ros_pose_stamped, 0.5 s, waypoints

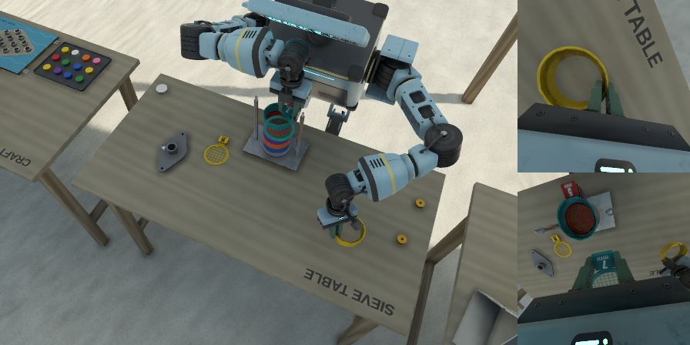R 376 4 327, -1 0 -100, 0 100 0, 35. L 584 272 75, 18 18 -97, 69 -72 0, 9. Base. Camera 1132 246 1241, -48 -21 -85, -42 91 1
right_pose: {position: {x: 0.3765, y: 0.0042, z: 0.3274}, orientation: {x: -0.002, y: -1.000, z: 0.000, w: 0.007}}
right_gripper: {position: 0.0349}
left_pose: {position: {x: 0.5845, y: 0.2717, z: 0.0749}, orientation: {x: -0.920, y: -0.369, z: -0.119, w: 0.049}}
left_gripper: {position: 0.0091}
base: {forward: 0.0000, left: 0.0000, turn_left: 0.000}

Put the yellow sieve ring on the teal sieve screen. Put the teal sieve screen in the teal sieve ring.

right_pose: {position: {x: 0.3716, y: 0.0019, z: 0.3293}, orientation: {x: -0.002, y: -1.000, z: -0.001, w: 0.003}}
right_gripper: {position: 0.0000}
left_pose: {position: {x: 0.5806, y: 0.2698, z: 0.0784}, orientation: {x: -0.921, y: -0.369, z: -0.118, w: 0.051}}
left_gripper: {position: 0.0001}
base: {forward: -0.1059, left: -0.0420, turn_left: 0.000}
